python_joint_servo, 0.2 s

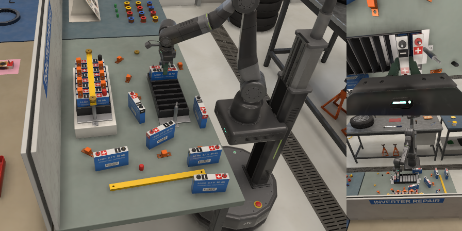R joints 18 24 95 -2 60 -18, 440 -198 92, 0 -3 -100, 1 -100 3, 26. Torso joints 407. Base. Camera 765 1121 1067, -21 -70 -68, -97 21 8
arm.servo_j([0.313, 0.416, 1.663, -0.030, 1.051, -0.310])
arm.gripper.move(0.026)
torso.move(0.407)
base.move(0.000, 0.000, 0.000)

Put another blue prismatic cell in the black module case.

arm.servo_j([0.314, 0.428, 1.673, -0.030, 1.029, -0.310])
arm.gripper.move(0.000)
